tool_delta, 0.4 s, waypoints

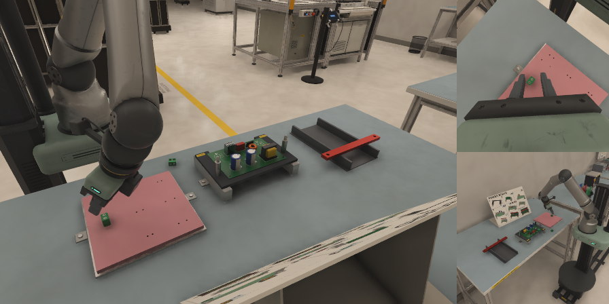R -243 391 387, -49 86 12, 25 1 97, 32. Base. Camera 460, 1 56 83, 100 -2 0

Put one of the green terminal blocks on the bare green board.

R500497498479464552500 B500500500
